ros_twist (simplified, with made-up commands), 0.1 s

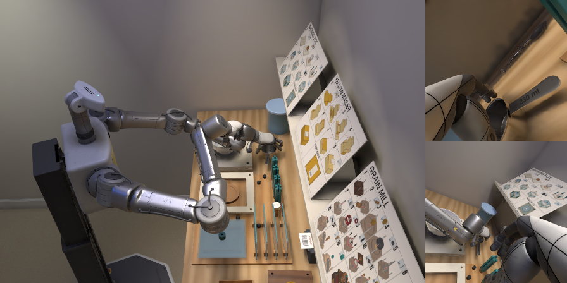R 623 -100 352, 14 10 -98, 80 57 17, 40, tips 14 23 134, 26 79 135, 7 79 135, -11 44 71. L 906 112 42, 23 27 -94, -95 26 -16, 104, tips 9 10 133, 25 -113 135, 7 -112 135, -11 -44 71. Base. Camera 133 -1331 1432, 24 74 -63, 93 -35 -6

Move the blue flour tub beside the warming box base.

right_twist: {linear: {x: 0.000, y: 0.000, z: 0.000}, angular: {x: 0.00, y: 0.00, z: 0.00}}
right_gripper: {position: 0.040}
right_thumb: {thumb_x: 0.000, thumb_y: 0.000, thumb_z: 0.000}
right_index: {index_x: 0.000, index_y: 0.000, index_z: 0.000}
right_middle: {middle_x: 0.000, middle_y: 0.000, middle_z: 0.000}
right_ring: {ring_x: 0.000, ring_y: 0.000, ring_z: 0.000}
left_twist: {linear: {x: -0.005, y: 0.003, z: -0.002}, angular: {x: 0.00, y: 0.00, z: 0.00}}
left_gripper: {position: 0.104}
left_thumb: {thumb_x: 0.000, thumb_y: 0.000, thumb_z: 0.000}
left_index: {index_x: 0.000, index_y: 0.000, index_z: 0.000}
left_middle: {middle_x: 0.000, middle_y: 0.000, middle_z: 0.000}
left_ring: {ring_x: 0.000, ring_y: 0.000, ring_z: 0.000}
cmd_vel: {linear: {x: 0.000, y: 0.000}, angular: {z: 0.00}}
